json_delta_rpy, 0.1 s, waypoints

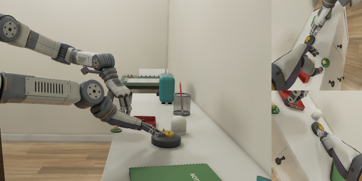R 610 236 11, 18 3 -98, 59 80 14, 30, tips 55 104 75, 27 143 97, 4 153 102, -18 145 97, -40 122 87. L 467 396 63, 0 0 -100, -94 33 0, 50, tips 15 -14 124, 24 -79 125, 7 -79 125, -10 -40 66, -22 -39 59. Base. Camera 938 -407 318, -43 88 -17, 90 44 0

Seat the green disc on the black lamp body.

{"right": {"position": {"x": -0.6, "y": 0.8, "z": -0.9}, "rotation": {"roll": 0.1, "pitch": -0.3, "yaw": -0.2}, "thumb": {"thumb_x": 0.1, "thumb_y": -0.1, "thumb_z": 0.0}, "index": {"index_x": -0.1, "index_y": 0.4, "index_z": -0.1}, "middle": {"middle_x": 0.2, "middle_y": -0.2, "middle_z": -0.4}, "ring": {"ring_x": -0.2, "ring_y": -0.6, "ring_z": 0.4}, "little": {"little_x": -0.1, "little_y": 2.0, "little_z": -3.1}}, "left": {"position": {"x": -3.6, "y": -6.2, "z": 0.0}, "rotation": {"roll": 0.0, "pitch": 0.0, "yaw": -3.0}, "thumb": {"thumb_x": 0.1, "thumb_y": -0.1, "thumb_z": 0.0}, "index": {"index_x": 0.0, "index_y": -0.1, "index_z": 0.0}, "middle": {"middle_x": 0.0, "middle_y": 0.4, "middle_z": -0.8}, "ring": {"ring_x": 0.0, "ring_y": -0.1, "ring_z": 0.4}, "little": {"little_x": 0.3, "little_y": 0.0, "little_z": 0.0}}, "base": {"forward": 0.0, "left": -0.1, "turn_left": 0.0}}
